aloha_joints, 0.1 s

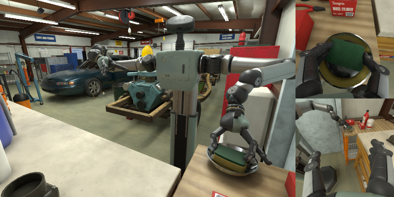R joints 45 80 -19 116 -54 51 159, 461 -223 272, 12 93 -35, 99 -12 4, 126, tips 0 -75 145, 23 74 147, 0 74 147, -23 74 147. L joints 83 82 -89 123 -46 -34 -152, 591 390 32, 73 5 -68, 3 -100 -5, 78, tips 0 51 145, 23 -39 146, 0 -45 147, -23 -100 131. Torso joints 850. Camera 1080 379 355, -81 -51 -29, -53 85 -2
[1.452, 1.423, -1.555, 2.141, -0.811, -0.602, -2.660, 0.62, 0.000, 0.051, 0.145, 0.023, -0.039, 0.146, 0.000, -0.045, 0.147, -0.023, -0.100, 0.131, 0.787, 1.405, -0.325, 2.017, -0.937, 0.886, 2.782, 1.00, 0.000, -0.075, 0.145, 0.023, 0.074, 0.147, 0.000, 0.074, 0.147, -0.023, 0.074, 0.147, 0.850]

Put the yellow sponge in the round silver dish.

[1.452, 1.421, -1.555, 2.141, -0.812, -0.603, -2.659, 0.50, 0.000, 0.047, 0.145, 0.023, -0.038, 0.146, 0.000, -0.040, 0.147, -0.023, -0.100, 0.131, 0.786, 1.405, -0.324, 2.017, -0.936, 0.886, 2.783, 1.00, 0.000, -0.075, 0.145, 0.023, 0.074, 0.147, 0.000, 0.074, 0.147, -0.023, 0.074, 0.147, 0.850]
